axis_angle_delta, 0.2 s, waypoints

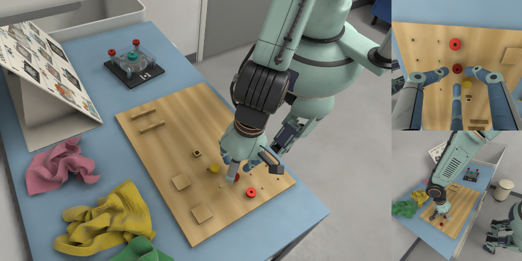R 447 247 49, 0 -1 -100, 89 -45 0, 36, tips 0 -26 147, 23 13 147, -22 13 147. Base. Camera 740 479 606, -38 -52 -77, -85 53 6

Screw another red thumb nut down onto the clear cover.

position: 0.1 0.6 -0.7; rotation: 0.27 0.12 0.96 1.5; gripper: 3.6; thumb: 0.0 0.1 0.0; index: 0.0 0.0 0.0; middle: 0.1 0.0 0.0
base: 0.0 0.0 0.0
